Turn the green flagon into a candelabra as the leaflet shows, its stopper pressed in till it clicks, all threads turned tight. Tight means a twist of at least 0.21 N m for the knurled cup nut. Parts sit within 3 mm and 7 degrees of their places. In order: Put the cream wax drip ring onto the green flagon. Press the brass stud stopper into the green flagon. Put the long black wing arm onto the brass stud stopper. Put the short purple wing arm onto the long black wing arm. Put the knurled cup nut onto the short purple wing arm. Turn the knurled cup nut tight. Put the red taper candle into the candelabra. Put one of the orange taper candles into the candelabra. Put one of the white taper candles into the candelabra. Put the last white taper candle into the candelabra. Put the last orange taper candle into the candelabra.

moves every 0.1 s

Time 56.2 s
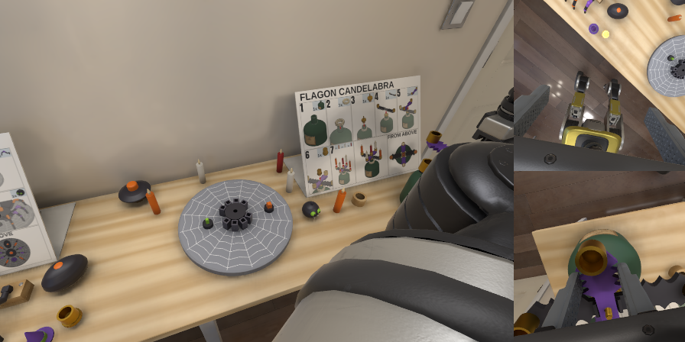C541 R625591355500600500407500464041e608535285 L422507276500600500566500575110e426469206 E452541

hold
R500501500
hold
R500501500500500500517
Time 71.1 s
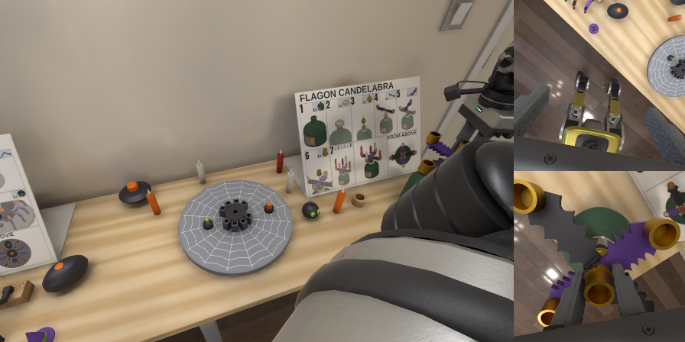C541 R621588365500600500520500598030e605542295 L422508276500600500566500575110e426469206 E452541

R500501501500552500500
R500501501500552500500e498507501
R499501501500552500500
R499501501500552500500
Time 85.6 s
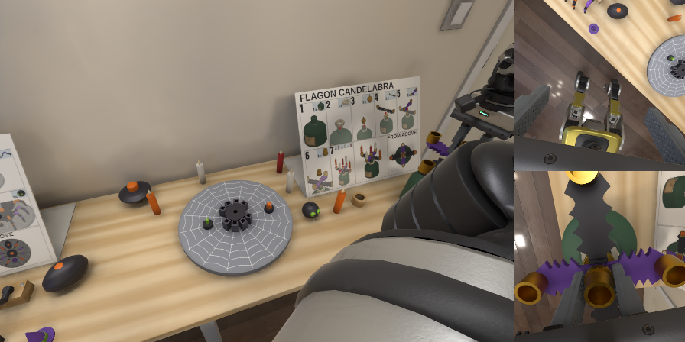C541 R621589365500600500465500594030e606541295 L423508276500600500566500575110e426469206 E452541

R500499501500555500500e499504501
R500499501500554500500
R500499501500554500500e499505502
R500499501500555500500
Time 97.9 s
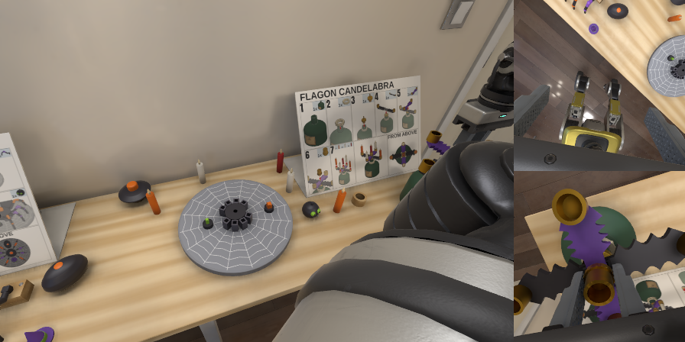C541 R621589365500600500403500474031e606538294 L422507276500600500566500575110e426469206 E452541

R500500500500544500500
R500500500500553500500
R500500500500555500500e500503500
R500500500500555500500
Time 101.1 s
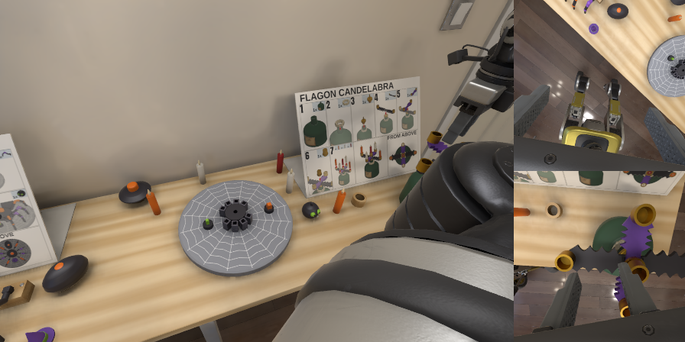C541 R606574362496600505578500563044e608536289 L422508276500600500566500575110e426469206 E452541

R465502493503464504500
R466502492502465504496
R466502493502465504500
R466502493501464504500
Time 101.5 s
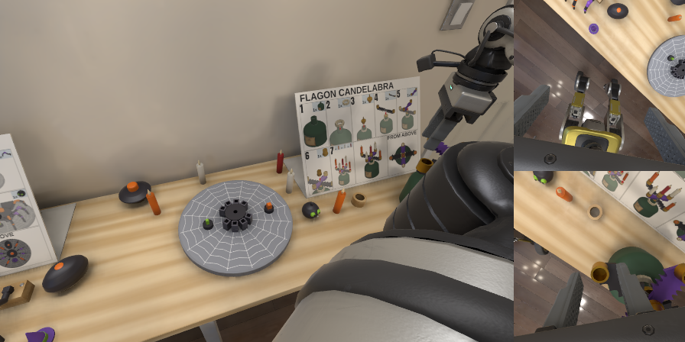C541 R590575359488599505534500594040e608537287 L422508276500600500566500575110e426469206 E452541

R466502492500464504500e499496505
R465502492500464504496e499491507
R465502493500465505500e498494510
R466502493499465504500e496500515
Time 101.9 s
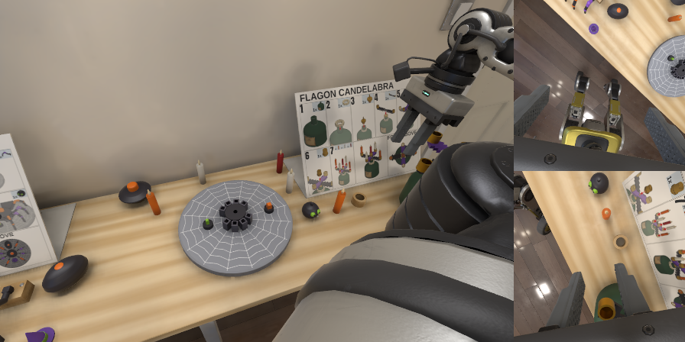C541 R575576356482598496480500598036e607534290 L422508276500600500566500575110e426469206 E452541

R467501494498464504500e495501518
R467501494498464504496
R467502495498465503500e492491524
R467502496497465503500
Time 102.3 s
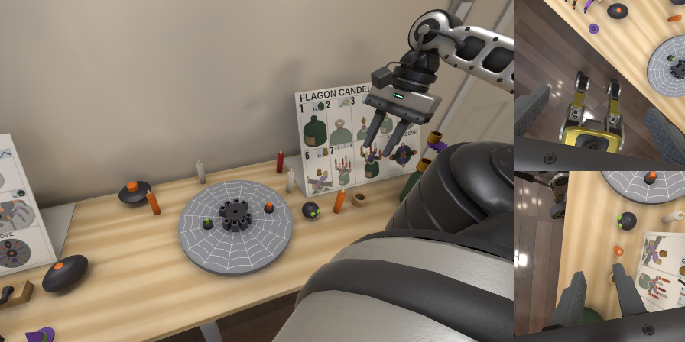C541 R560577353482597483432500573032e604533299 L422508276500600500566500575110e426469206 E452541

R467502497496464503500
R468502498497464502500
R469502500497465502500
R470503502496465501500
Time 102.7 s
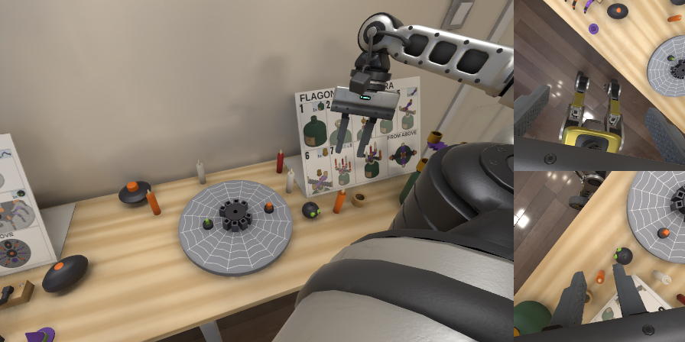C541 R546578352492595470404500527032e597531313 L422508276500600500566500575110e426469206 E452541

R470504505496464501500
R471505507496464500500
R472506510496465499500
R474508514496465499500
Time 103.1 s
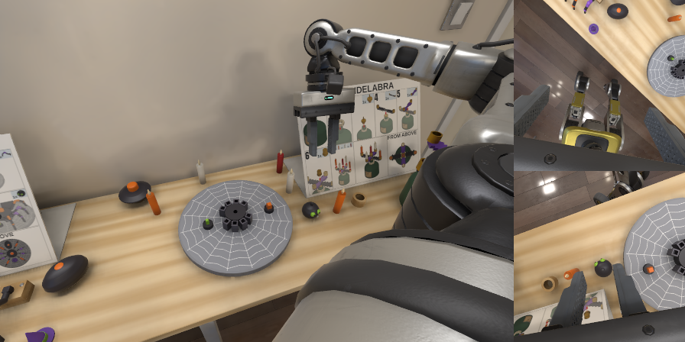C541 R533580355510593464404500473032e583532328 L422508276500600500566500575110e426469206 E452541

R476509517497464499500
R478510520497464498500
R481511523497465497500e462501521
R484512527498465497500e464500517
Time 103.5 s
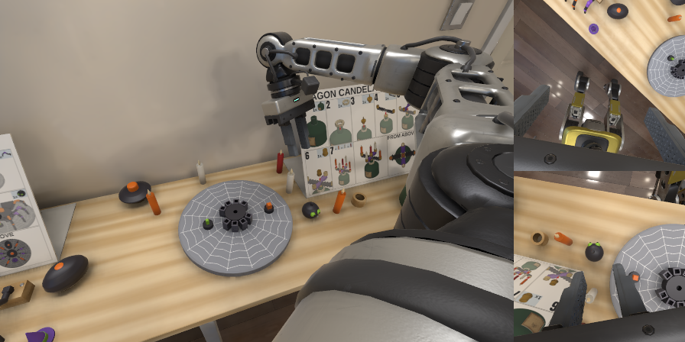C541 R524585363531590470432500427032e566534339 L423508276500600500566500575110e426469206 E452541

R487513530499464497500e468501513
R490514531499464497500
R492514533499464496500
R495515534500464496500
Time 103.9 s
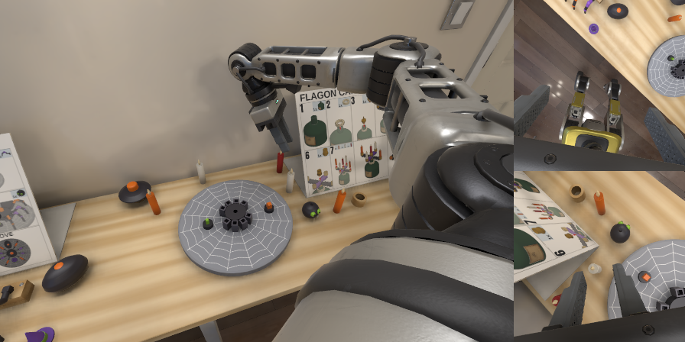C541 R519590377547588490480500402032e553534344 L422508276500600500566500575110e426469206 E452541

R497515535501464496500
R498515535501464496500
R499517534501464496500
R500519533502464497500
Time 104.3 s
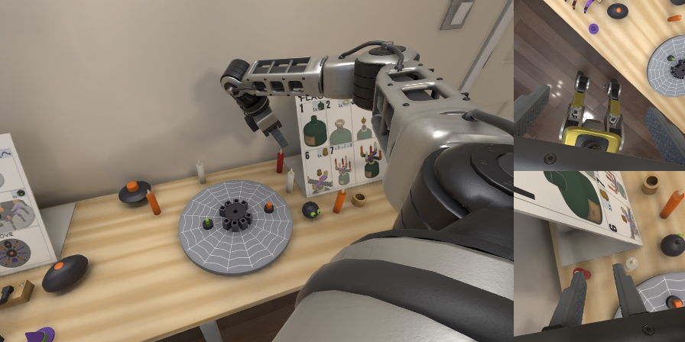C541 R517597392551584517533499406032e549536345 L422508276500600500566500575110e426469206 E452541

R500521528502465498500
R500521522502469498500
R500513512502481499500
hold
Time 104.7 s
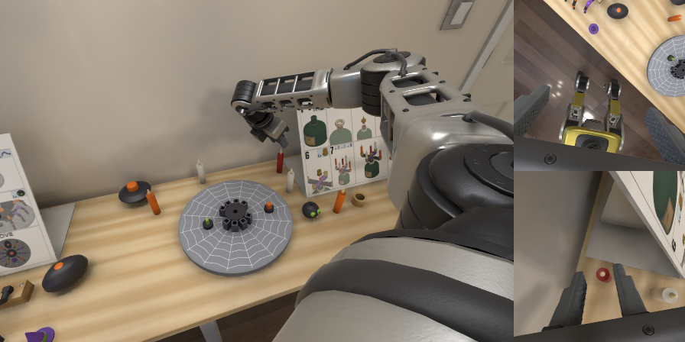C541 R517605401542582539569500428032e553537344 L422508276500600500566500575110e426469206 E452541

R501501500
hold
R501502500
R502512501
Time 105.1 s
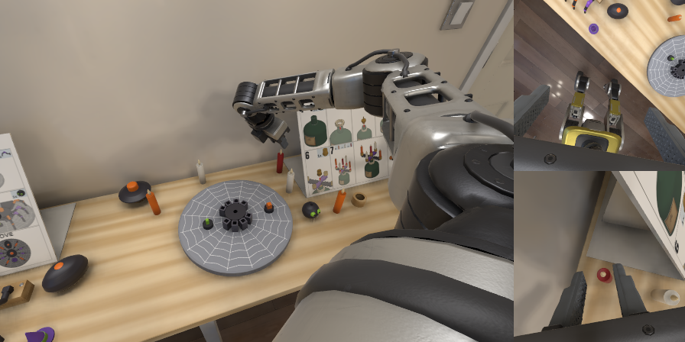C541 R517605401541582540570500428032e553538344 L422508276500600500566500575110e426469206 E452541

R503525502
R505534503
R506536505
R505530505
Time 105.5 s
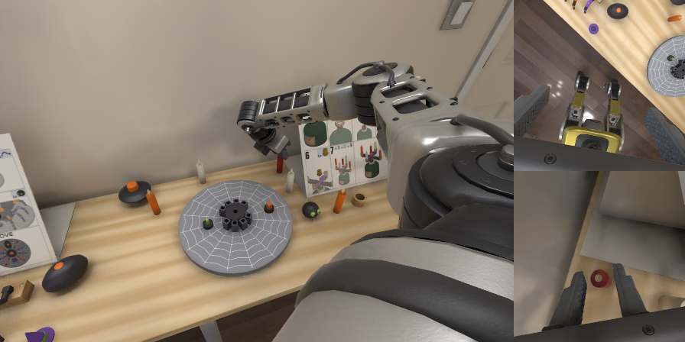C541 R519619403541582540569500428032e550542344 L422508276500600500566500575110e426469206 E452541

R503522504
R502511502
hold
hold
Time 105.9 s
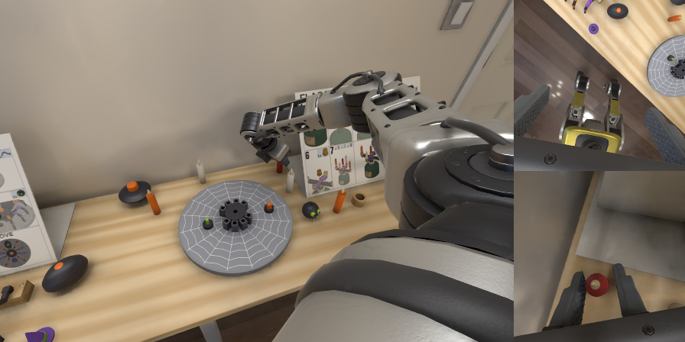C541 R520625404541582540570500428032e548545344 L422508276500600500566500575110e426469206 E452541

R500500500500500500482
hold
R500500500
hold
hold
R500500500500500500493
R500500500500500500504
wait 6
R500501500
hold
hold
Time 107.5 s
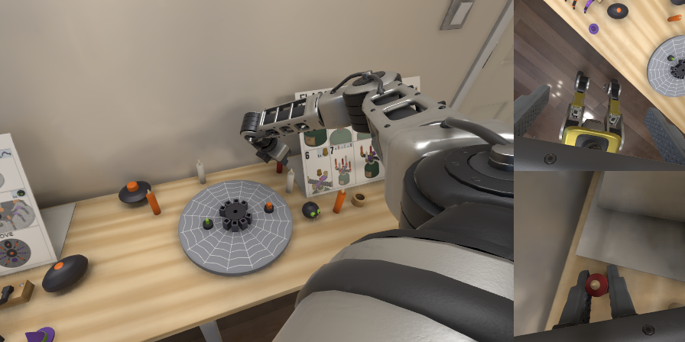C541 R520625404541582540570500428019e548545344 L422508276500600500566500575110e426469206 E452541

R500484500
R500467500e511483500
R500455499
R500451495
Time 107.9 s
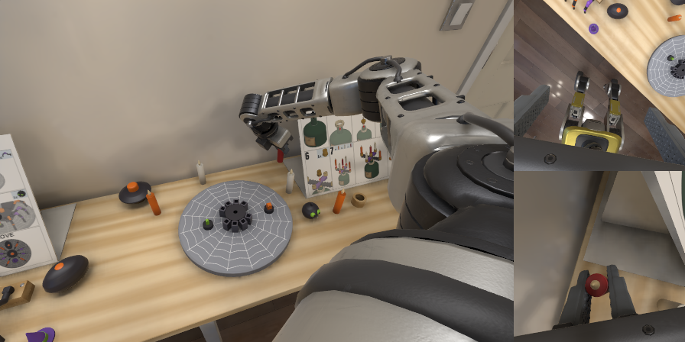C541 R520610403541582540570500428019e552540344 L422508276500600500566500575110e426469206 E452541

R499453485
R499459474
R501468463
R504476455
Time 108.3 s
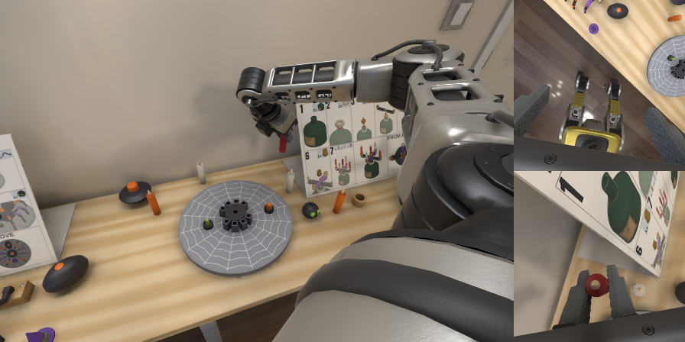C541 R520594390540582540570501429019e562534341 L422508276500600500566500575110e426469206 E452541

R509483452
R515486452
R523487455499505499500
R530487459499509500500
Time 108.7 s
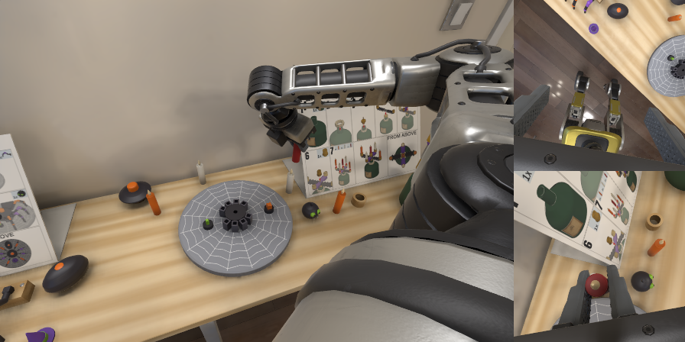C541 R528587370542582539567500426019e573533336 L422508276500600500566500575110e426469206 E452541

R538487465500512500500
R544487471500515500500
R548488479499516499500
R550488485499516499500e531503467
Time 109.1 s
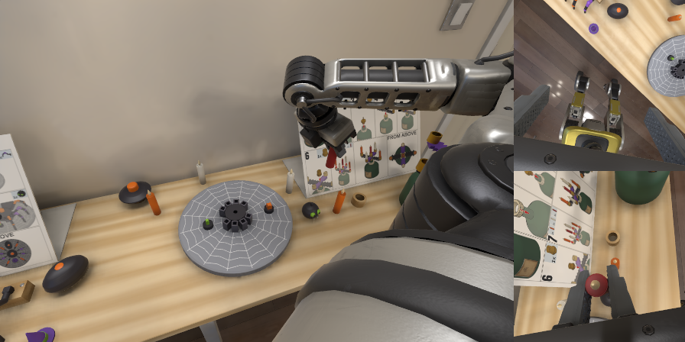C541 R548581359550582529550500413019e587532325 L422508276500600500566500575110e426469206 E452541

R551487490499516500500e530501467
R552487494500515500500e526493466 Le500499499
R552487498500515499500e522484467
R551487500500515499500e516479471
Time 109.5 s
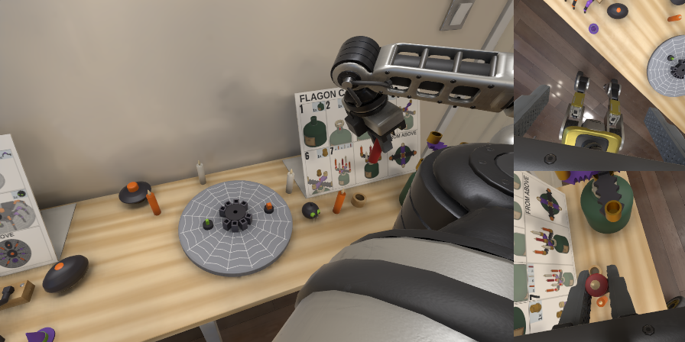C541 R570575357555582516529500404019e599530310 L423508276500600500566500575110e426469206 E452541

R550486503500515500500e512473473
R551486505500515500500e507470477
R551487506500515500500e503471482
R550488507500515500500e499472488
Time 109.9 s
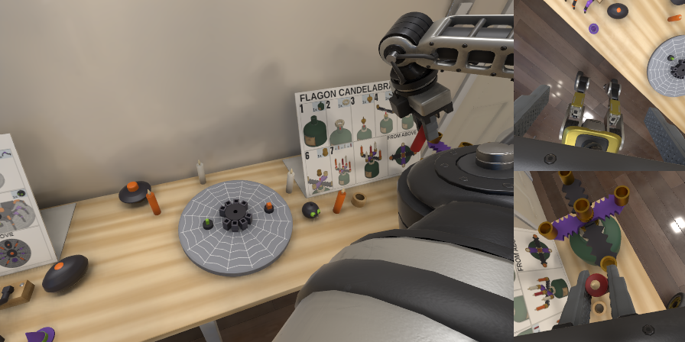C541 R593569360557582503506500400019e603517300 L423508276500600500566500575110e426469206 E452541

R549488508501515499500e498481493
R549488508501514499500e499493498
R549491508500514500500
R547495507500514500500
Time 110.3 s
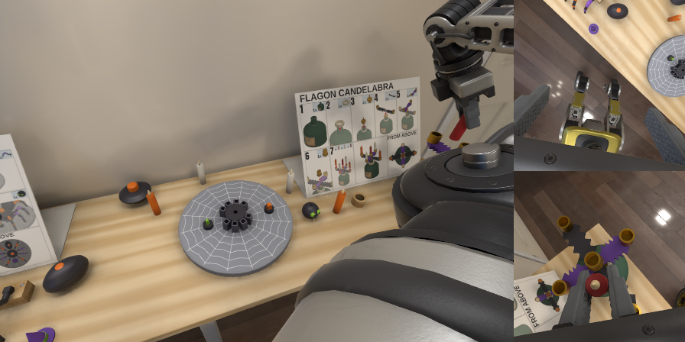C541 R614565363556582490483500401019e602512299 L422508276500600500566500575110e426469206 E452541

R536503505500512499500
R523510503500508499500
R511510502500504499500
hold
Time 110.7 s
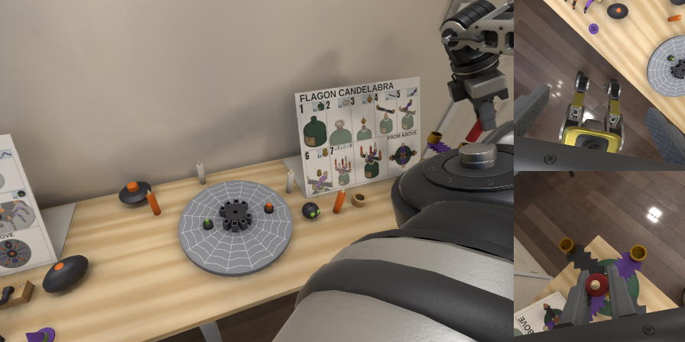C541 R623568364555582484473500404019e601514302 L422508276500600500566500575110e426469206 E452541

hold
hold
R500504500
R500507500
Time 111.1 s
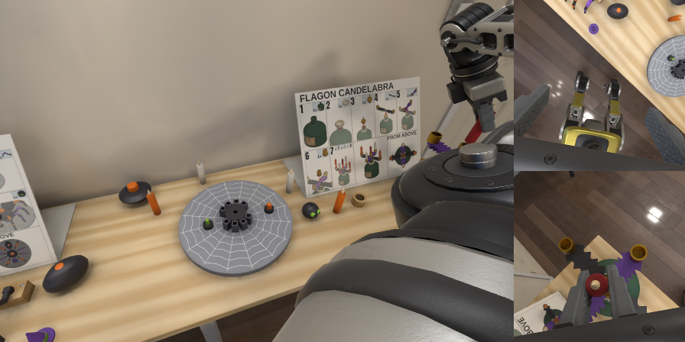C541 R623569364556582484473500404019e601514302 L422508276500600500566500575110e426469206 E452541

R499508500
R499507500
R500506500
R500504500
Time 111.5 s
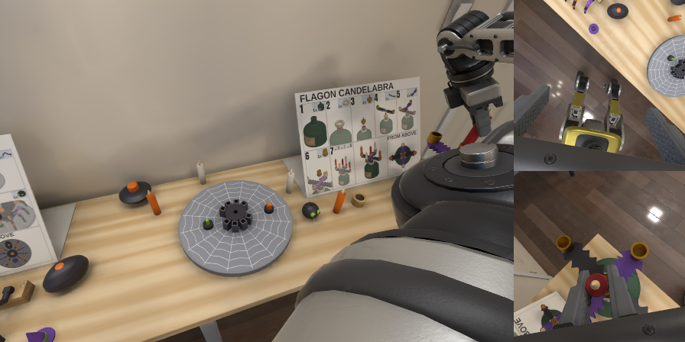C541 R623571364556582485473500404019e601514302 L422508276500600500566500575110e426469206 E452541

R500504500
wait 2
R500496500
R500489500e501502499
R500489500e501502499
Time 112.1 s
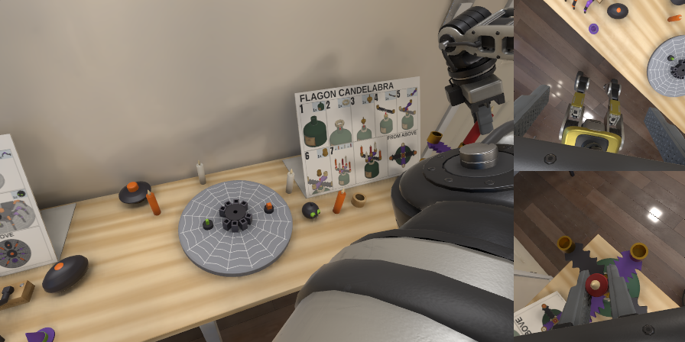C541 R623569364555582485473500404019e601514302 L422508276500600500566500575110e426469206 E452541

hold
hold
hold
R501504499
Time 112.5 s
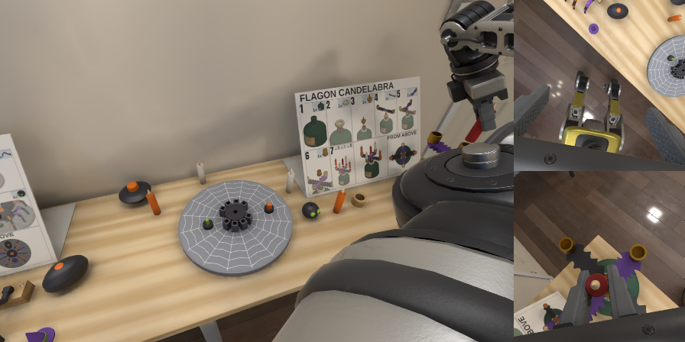C541 R623568364555582484473500404019e601514302 L422508276500600500566500575110e426469206 E452541

R502508499
R501508500
R500506500
R500505500
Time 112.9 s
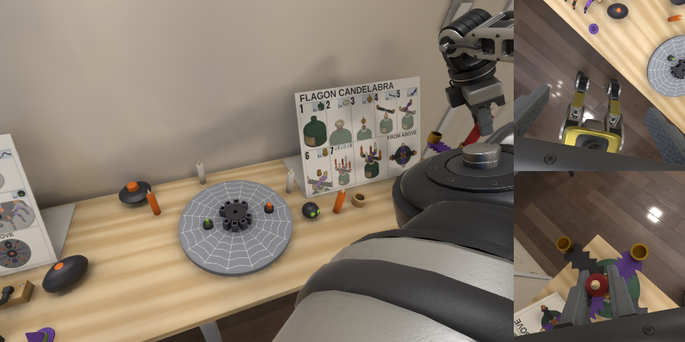C541 R623571364556582484473500404019e601515302 L422508276500600500566500575110e426469206 E452541

R500505500
hold
hold
hold
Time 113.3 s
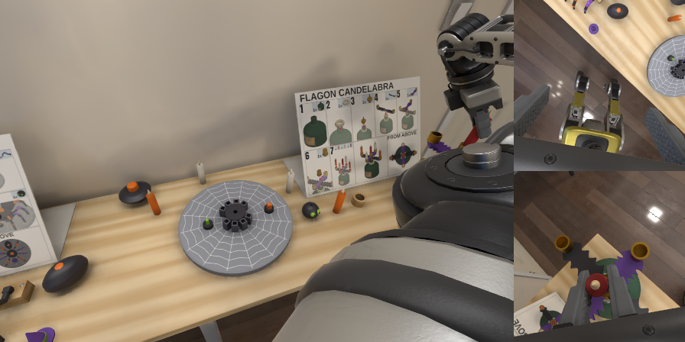C541 R623572364555582485473500404019e601515302 L422508276500600500566500575110e426469206 E452541

R500508500
R500515500
R500511500
hold
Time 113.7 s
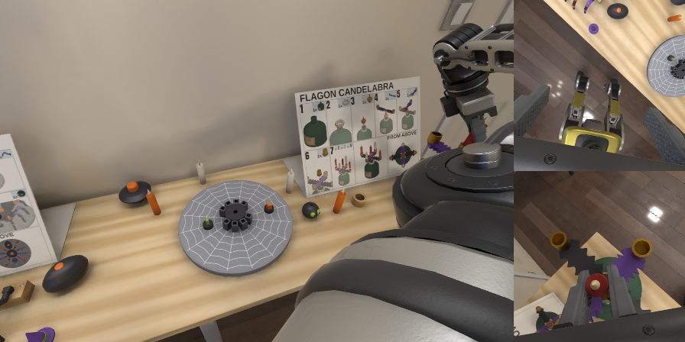C541 R623576364556582484473500404019e601516303 L422508276500600500566500575110e426469206 E452541

hold
hold
R500501500500500501517
hold
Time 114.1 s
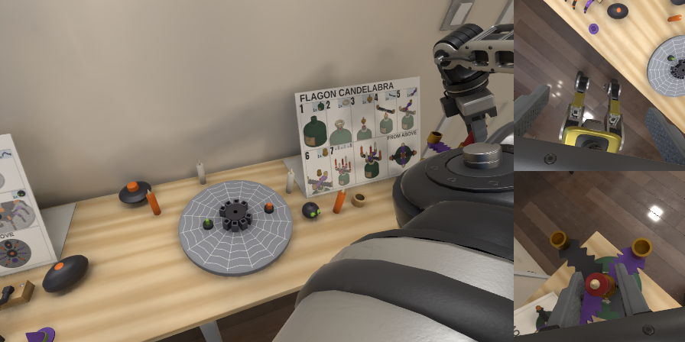C541 R623576364555582485473500404036e601516302 L422508276500600500566500575110e426469206 E452541

hold
hold
R500490500
R500474500
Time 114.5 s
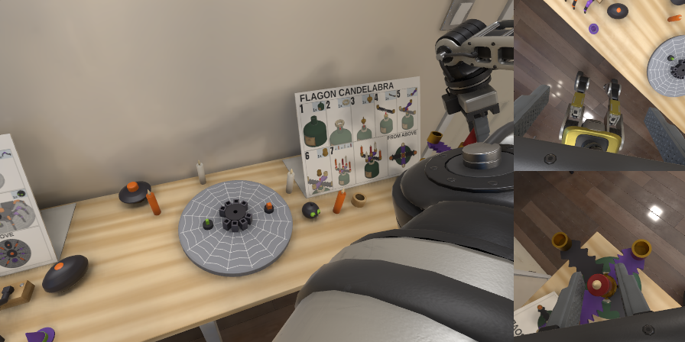C541 R623573364555582485473500404036e601515302 L422508276500600500566500575110e426469206 E452541

R496461499500499500500
R487457498500497500500
R475472498500491501503e499485491
R462501498500483503500
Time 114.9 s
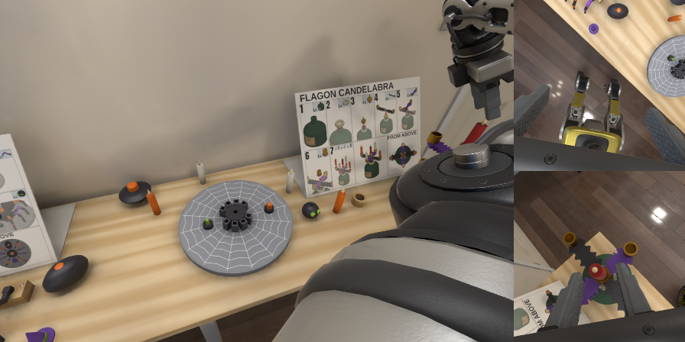C541 R616559363555583491483500401039e601510299 L422508276500600500566500575110e426469206 E452541

R454522498500479503504
R453530498500478504500
R453533497500477504503
R453533497499477504500
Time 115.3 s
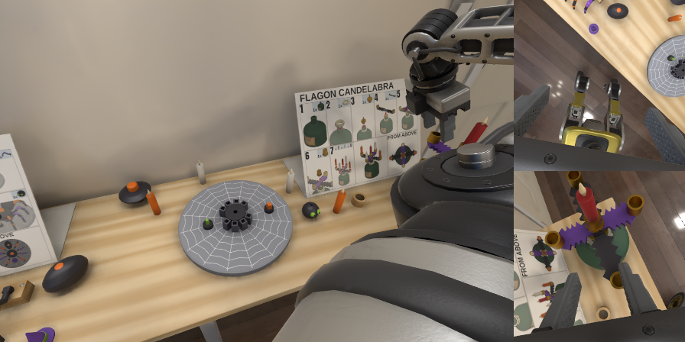C541 R595572362551585509517500402044e602510296 L422508276500600500566500575110e426469206 E452541

R454533497499478504500e500510507
R454534497499478504500
R454533497498477504500
R454533497498477504500
